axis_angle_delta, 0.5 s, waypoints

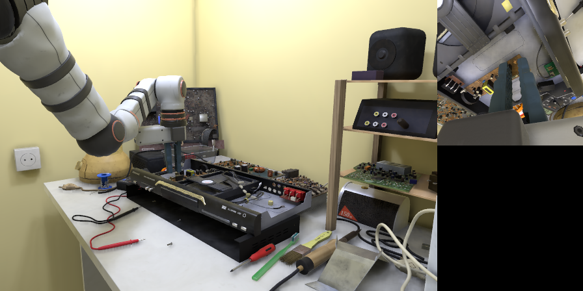R 473 -294 843, 2 -2 -100, -54 84 -3, 12. Camera -353 -533 1070, 97 14 -19, 15 -99 0

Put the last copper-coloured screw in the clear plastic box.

position: 0.0 0.3 -2.8; rotation: 0.30 0.38 -0.87 3.0
